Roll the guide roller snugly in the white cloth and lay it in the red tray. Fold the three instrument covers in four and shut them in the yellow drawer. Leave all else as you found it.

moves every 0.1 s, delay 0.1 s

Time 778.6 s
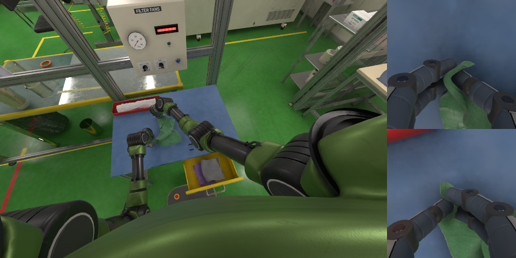C562 R438707388493596527600505507000t500495646i512502647m488507647e511627309 L432707333500600500504500600000t500507645i512497647m488494647e445653230

R501468499e499471501 L501469499e500472502
R501470499e499470501 L501471500e500472502
R501473499e498469503 L501474500e500472502
R501480499e497470504 L500480500e500475502
hold
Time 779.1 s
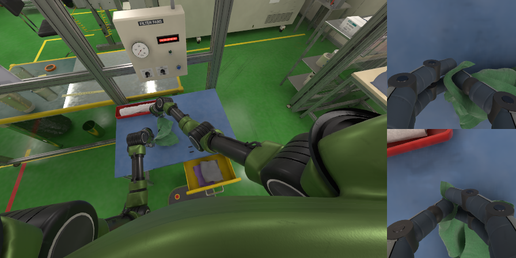C562 R438706388493596527600505507000t500495646i512502647m488507647e511627309 L432706333500600500504500600000t500507645i512497647m488494647e445653230

hold
hold
L501499499
hold
hold
R507489501500503501500 L496489505502501501500
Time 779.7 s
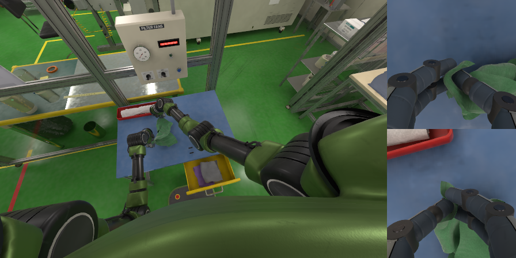C562 R438707388493596527600505507000t500495646i512502647m488507647e511628309 L432708333500600500504500600000t500507645i512497647m488494647e445654230

R514479503501506502500 L491479512504502502500
R519471505502508503500 L486470518506502502500
R521469505502509503500 L485468519507503502500
R521468506502509503500 L485467519508503502500
R521468506502509503500 L485468519507503503500
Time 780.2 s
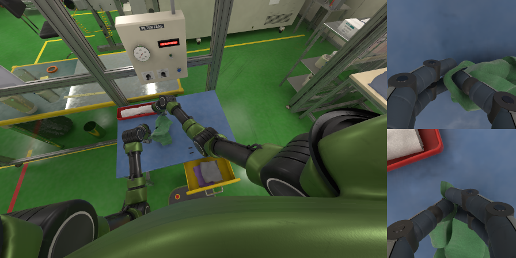C562 R444697390492595530600509497000t500495646i512502647m488507647e517635304 L426697340498600508507492599000t500507645i512497647m488494647e444654234

R520469505502508503500 L485468519507503503500
R519470504502508503500 L485469520507503503500
R518470504502509503500 L485469521507503502500
R517470502502509504500 L486470521507503502500
R516470500502509504500 L487470523507503502500
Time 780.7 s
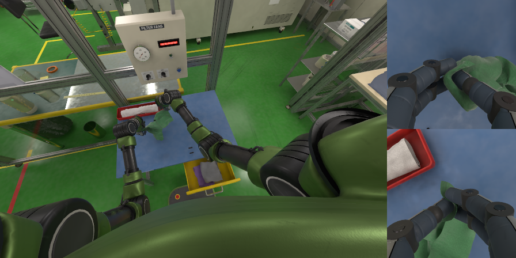C562 R452683392491594534598515484000t500495646i512502647m488507647e523639300 L419684350495598519512482597000t500507645i512497647m488494647e442654240

R515471498502509504500 L487471523507502502500
R514471499502509504500 L488471524507502503500
R513471498502510504500 L488471524507503503500
R513471498502510504500 L488471524507503503500
R513471498502510504500 L488471524507503502500
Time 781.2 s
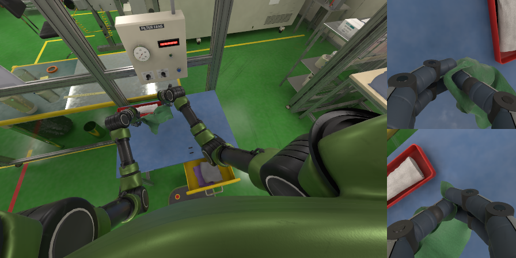C562 R457673392491592537594521473000t500495646i512502647m488507647e526642296 L414673359493596528517474595000t500507645i512497647m488494647e439653249

R512471497502509504500 L489471524507502502500
R510470497502509505500 L490470524507502502500
R508470496501510505500 L491469525507502503500
R507470495501510505500 L492469525507502503500
R507470495501510505500 L492470524506502503500
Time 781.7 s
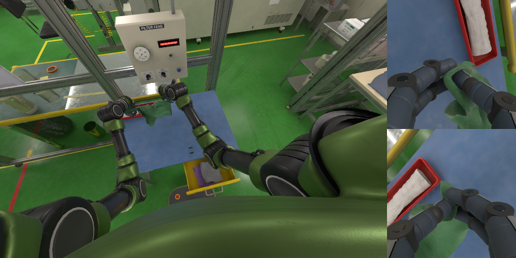C562 R461661391490591541588528460000t500496646i512502647m488507647e528644294 L410661370490592537521465591000t500507645i512497647m488494647e436650258

R506471495501509504500 L493471523506502502500
R505479496501507503500 L495479516
L498488508503501501500
hold
hold
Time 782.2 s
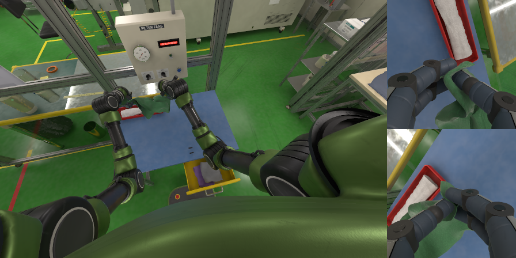C562 R463653390490590542583531453000t500496646i512502647m488507647e528644293 L407653377489590543523461589000t500507645i512497647m488494647e434648264

hold
hold
hold
hold
hold
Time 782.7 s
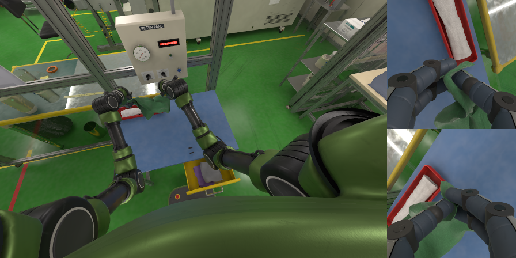C562 R463653390490590542583531453000t500496646i512502647m488507647e528644293 L407653377489590543523460589000t500507645i512497647m488494647e434648264

hold
hold
hold
hold
hold
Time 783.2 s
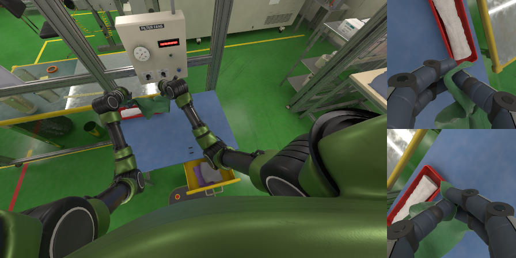C562 R462653390490590542583531453000t500496646i512502647m488507647e528644293 L407653377489590543523460589000t500507645i512497647m488494647e434648264

hold
R502499499 L500499499
R503499500 L499499498
R504499500 L497499498
R505499500 L497499498
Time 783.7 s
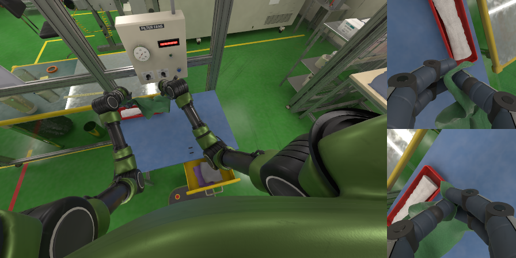C562 R463653390490590542583531453000t500496646i512502647m488507647e528644293 L407653377489590543523460589000t500507645i512497647m488494647e434648263

R505499500 L497499498
R505499500 L497499498
R505499500 L497499498
R505499500 L497499498
R505499500 L497499498
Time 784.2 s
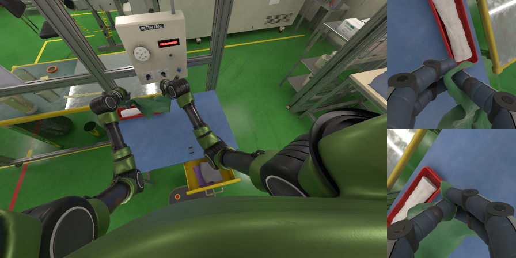C562 R465653391490590542583531453000t500496646i512502647m488507647e529644293 L405653376489590543523460589000t500507645i512497647m488494647e433648263

R505499500 L497499498
R505499500 L496499498
R505499500 L496499498
R505499500 L496499498
R505499500 L497499498
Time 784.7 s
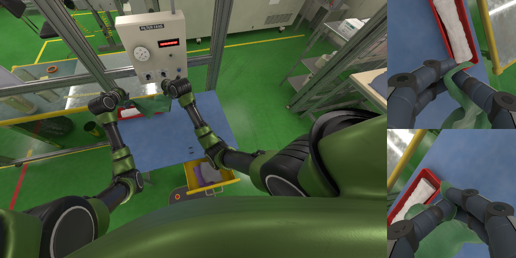C562 R466653391490590542583531453000t500496646i512502647m488507647e529645293 L403653376489590543523460589000t500507645i512497647m488494647e433648263

R505499500 L497499498
R505499500 L498499498
L498499498
hold
hold
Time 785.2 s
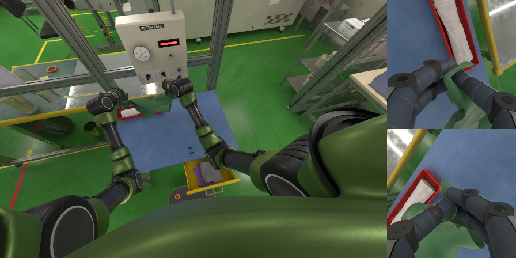C562 R468653391490590542583531453000t500496646i512502647m488507647e530645293 L402653375489590543523460589000t500507645i512497647m488494647e432648263

L501499499
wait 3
R502500499 L500499499
R504500500 L498499498
R506499500 L496499498
R507499500 L495499498
R508499500 L494499498
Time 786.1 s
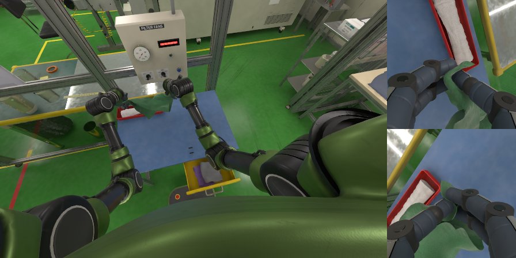C562 R469653392490590543583531453000t500496646i512502647m488507647e530645293 L401653375489590543523460589000t500507645i512497647m488494647e432648263

R508499500 L494499497
R507499501 L494499497
R507499501 L494499497
R507499501 L494499497
R508499501 L494499497
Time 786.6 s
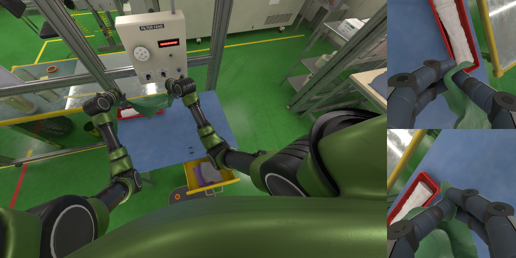C562 R471653392490590542583531453000t500496646i512502647m488507647e532645293 L398653375489590543523460589000t500507645i512497647m488494647e431648263

R508499500 L494499497
R508499500 L494499498
R507499500 L494499498
R507499501 L494499498
R507499501 L495499497
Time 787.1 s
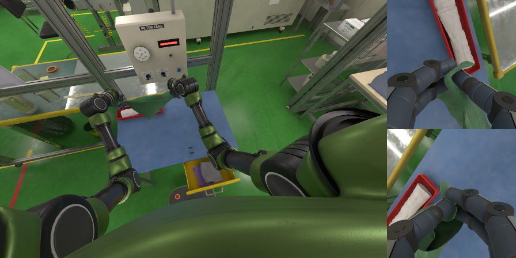C562 R474653393490590542583531453000t500496646i512502647m488507647e533646293 L395653374489590543523460589000t500507645i512497647m488494647e430648264

R508499501 L495499497
R508499501 L494499497
R508500501 L494499497
R508500501 L493499498
R508500500 L494499498
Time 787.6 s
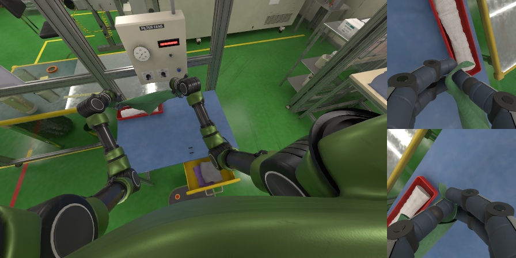C562 R477653394490590542583531453000t500496646i512502647m488506647e534646293 L393653373489590543523460589000t500507645i512497647m488494647e429648263

R507499500 L495498498
hold
L499499498
hold
hold
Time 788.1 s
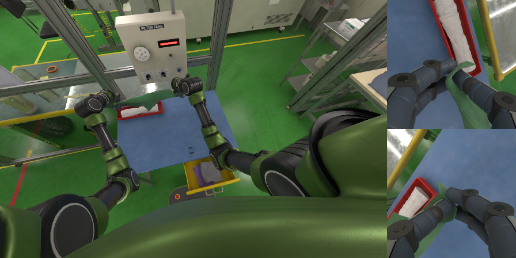C562 R479653394490590542583532453000t500496646i512502647m488506647e534646292 L391653373489590543523460589000t500507645i512497647m488494647e429647264

R501499499 L501499499
hold
hold
hold
hold
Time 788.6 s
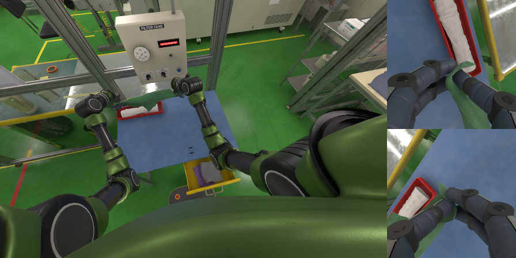C562 R478653394490590542583532453000t500496646i512502647m488506647e534646292 L391653373489590543523460589000t500507645i512497647m488494647e429647264

hold
hold
hold
hold
hold
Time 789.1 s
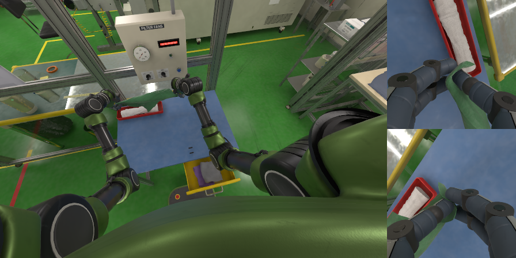C562 R478653394490590542583532453000t500496646i512502647m488506647e534646292 L391653373489590543523460589000t500507645i512497647m488494647e429647264

hold
hold
R505510501 L505509500500501500500
R508521503 L509520502499502501500
R511530504 L513529504499503501500
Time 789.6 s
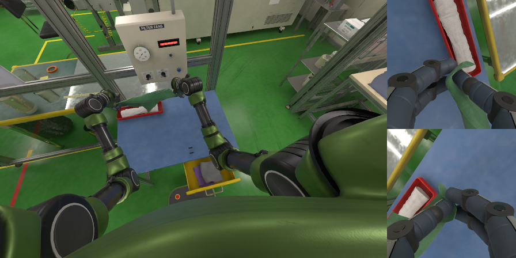C562 R479654394490590542583532453000t500496646i512502647m488506647e535646292 L392654373489590543524460589000t500507645i512497647m488494647e429648263

R512532504 L514531505499504502500
R512532505 L514531505500504502500
R512532506 L514532506500504502500
R513532507 L514532507
R513531509 L514530509
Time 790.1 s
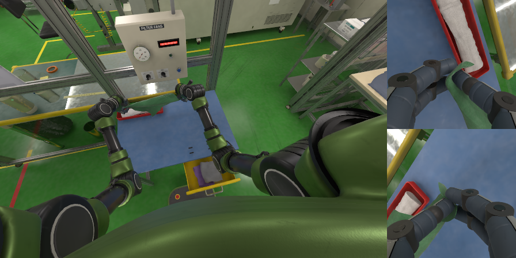C562 R483668397490590542583531453000t500496646i512502647m488506647e538648289 L397667376489590542529462588000t500507645i512497647m488494647e432649261

R513530510 L513530510
R513530511 L513530511
R512530510 L512530510
R511530508 L511530508500500500500
R510530503 L509530503
